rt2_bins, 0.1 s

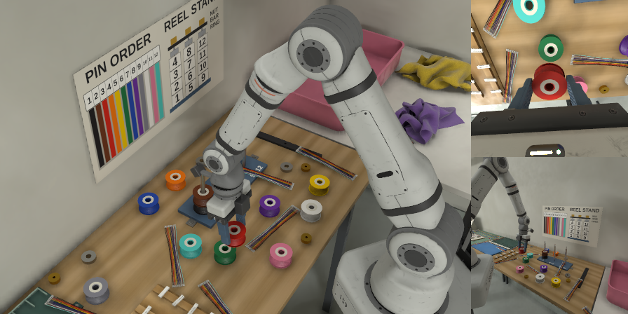R 312 -309 901, -7 10 -99, -81 -59 0, 54. Base. Camera 627 495 1896, -27 -70 -66, -93 36 1

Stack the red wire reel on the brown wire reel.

0 129 113 138 128 128 128 137 128 128 128
